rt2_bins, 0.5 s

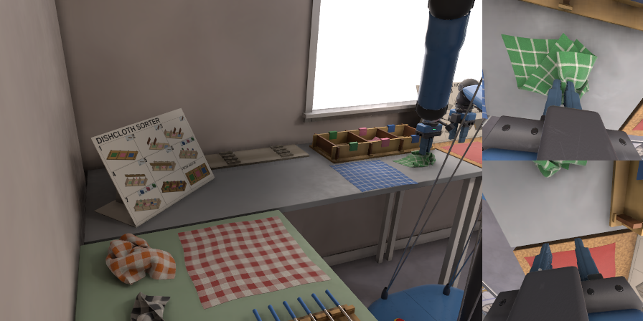R 383 -298 96, 0 1 -100, 100 0 0, 40. L 391 -136 53, 0 0 -100, 0 -100 0, 10. Base. Camera -765 1124 629, 87 -32 -38, -34 -94 0

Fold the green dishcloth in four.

0 128 128 128 128 128 128 146 128 130 137 128 128 128 254 128 128 128
